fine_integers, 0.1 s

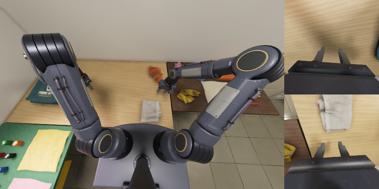R 436 -124 901, 0 26 -97, 0 97 26, 44. L 422 428 941, 0 0 -100, 33 94 0, 46. Base. Head 3 60. Camera 39 4 1545, 49 3 -87, 5 -100 0
43575,-12424,90119,-59,31130,4064,4445,42204,42831,94114,5292,30949,-12,4625,0,0,0,512,10525

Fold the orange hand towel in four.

43543,-12437,90121,-60,31125,4060,4445,42191,42849,94097,5293,30943,-24,4625,5250,1761,17,542,10516
